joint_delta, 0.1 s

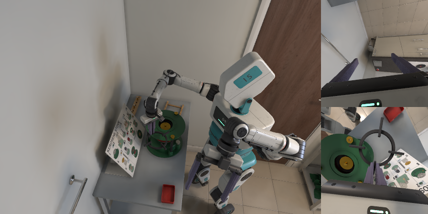R joints 105 43 -94 90 101 -97 128, 498 -235 270, -1 -1 -100, 99 17 -1, 8. L joints 156 26 -132 60 -66 93 -108, 551 341 618, 48 28 -83, -76 60 -24, 128. Torso joints 390. Base. Camera 878 569 1398, -33 -62 -71, -90 44 4

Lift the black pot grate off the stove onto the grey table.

R466419499409481530486492 B500500500
